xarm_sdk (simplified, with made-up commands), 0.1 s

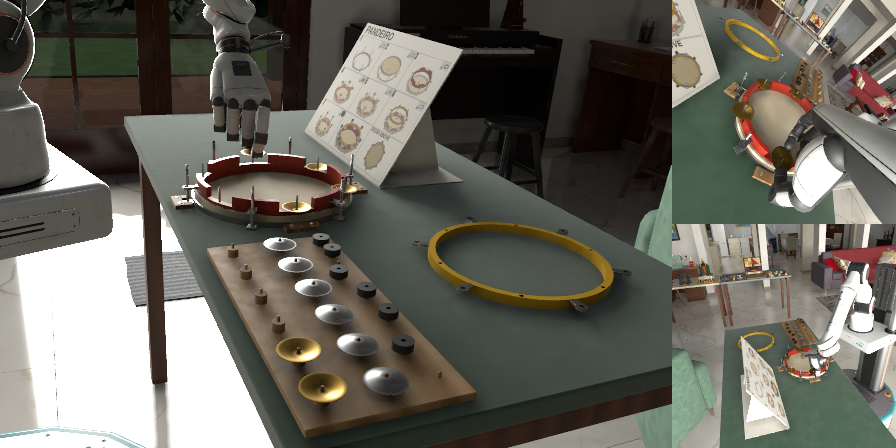R 559 125 41, 0 0 -100, -38 -93 0, 21, tips 24 37 155, 24 96 156, 9 63 94, -15 59 84, -31 58 76. Base. Camera -146 -936 426, 61 69 -38, 76 -64 6
arm.set_servo_cartesian([559.2, 125.0, 41.5, 179.8, 0.2, -22.2])
arm.set_gripper_position(130)
arm.move_thumb(24.0, 37.5, 154.7)
arm.move_index(23.8, 96.4, 156.2)
arm.move_middle(8.7, 62.8, 94.2)
arm.move_ring(-14.5, 59.1, 84.0)
arm.move_little(-31.0, 58.3, 76.2)
base.move(0.0, 0.0, 0.0)

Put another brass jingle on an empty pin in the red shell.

arm.set_servo_cartesian([559.8, 125.0, 36.4, 179.9, 0.2, -22.1])
arm.set_gripper_position(106)
arm.move_thumb(24.1, 39.0, 153.5)
arm.move_index(24.1, 94.7, 155.7)
arm.move_middle(8.7, 62.3, 94.9)
arm.move_ring(-14.4, 58.7, 84.4)
arm.move_little(-30.4, 58.2, 76.1)
base.move(0.1, -0.1, 0.0)
